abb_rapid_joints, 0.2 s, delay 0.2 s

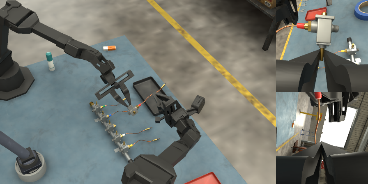R joints 24 25 97 106 71 -51, 459 -87 224, 0 100 4, -28 -4 96, 0. L joints 54 22 83 28 31 116, 373 -47 177, 22 -72 -65, -94 2 -34, 5. Camera -7 -686 1050, 37 57 -73, 85 -53 2
T_ROB_R: MoveAbsJ [24.3,25.2,96.7,105.6,70.7,-51.4], vmax, fine, tool0;
T_ROB_R: g_MoveTo 0.0;
T_ROB_L: MoveAbsJ [54.1,21.6,83.0,28.3,30.8,115.9], vmax, fine, tool0;
T_ROB_L: g_MoveTo 4.7;

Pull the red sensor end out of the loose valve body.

T_ROB_R: MoveAbsJ [25.5,24.5,96.7,103.7,66.7,-48.5], vmax, fine, tool0;
T_ROB_R: g_MoveTo 39.8;
T_ROB_L: MoveAbsJ [52.4,21.1,83.1,26.5,36.4,117.2], vmax, fine, tool0;
T_ROB_L: g_MoveTo 0.0;
